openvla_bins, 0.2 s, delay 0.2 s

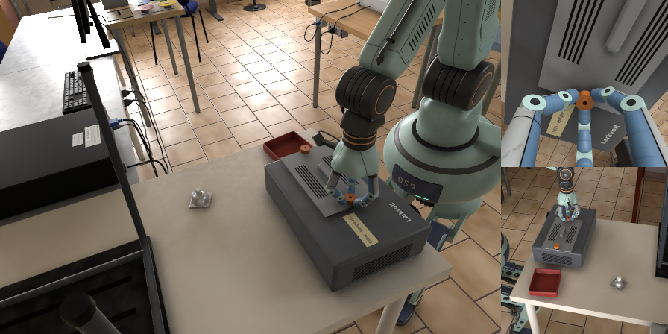R 216 66 727, 9 76 64, 96 -23 14, 18, tips 0 -17 146, 15 9 146, -14 8 146. Base. Camera 664, -9 -75 -65

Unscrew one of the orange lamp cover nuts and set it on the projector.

129 128 128 134 177 170 44 128 124 128 132 131 129 124 130 129 128 128 128
